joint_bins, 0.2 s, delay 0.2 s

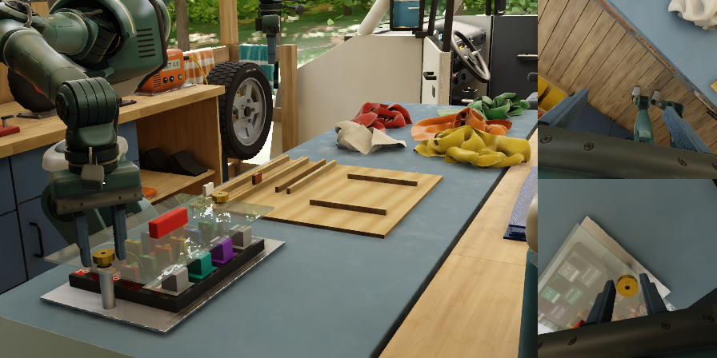R joints 53 100 -79 55 -70 74 13, 203 -766 89, 0 0 -100, -88 -48 0, 36. L joints -30 125 31 109 117 -77 34, 411 325 233, 0 0 -100, 0 -100 0, 110. Torso joints 433. Base. Camera 468 -1590 435, -4 96 -29, 100 3 -3

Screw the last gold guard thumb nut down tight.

140 128 120 128 124 130 43 84 128 128 128 128 128 128 128 255 129 128 128 128
